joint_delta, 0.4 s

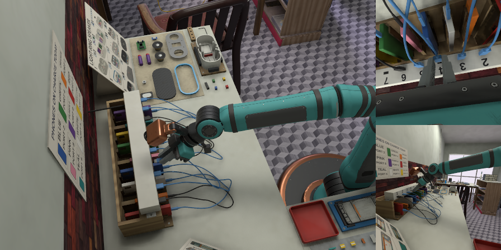R joints 23 0 103 16 32 -22, 764 -259 994, 70 -14 -70, 19 98 0, 15. Camera 889 310 1964, -21 -55 -81, -92 39 -3

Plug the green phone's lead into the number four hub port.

R498510489497501503485
